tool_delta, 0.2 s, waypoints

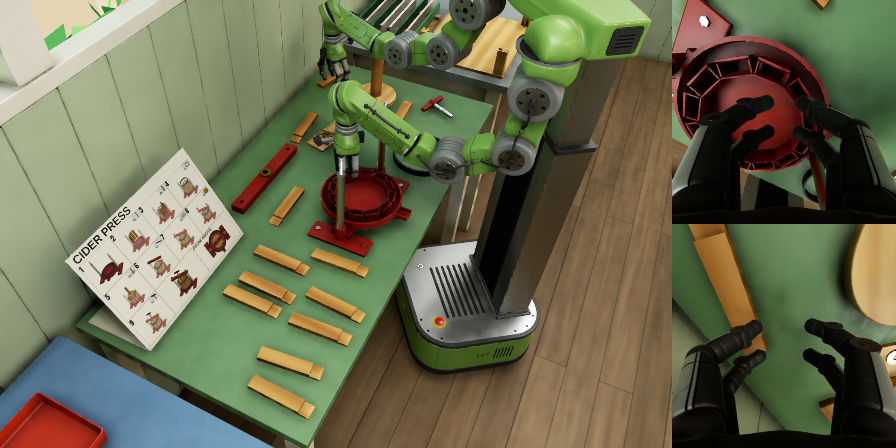R -4 1181 1817, 3 100 -1, 63 -2 -77, 43, tips 18 -29 147, 18 29 147, -18 29 147, -18 -29 147. L 31 1113 1239, 0 100 0, -16 0 99, 21, tips 18 19 147, 18 -18 146, -18 -18 146, -18 18 146. Base. Camera 1228, 0 73 68, 100 0 0

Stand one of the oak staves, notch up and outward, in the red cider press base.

R532446492503498478501t500499500i500500500m500500500r500499500 L500500500t500500499i500500500m500500500r500500500 B500501499
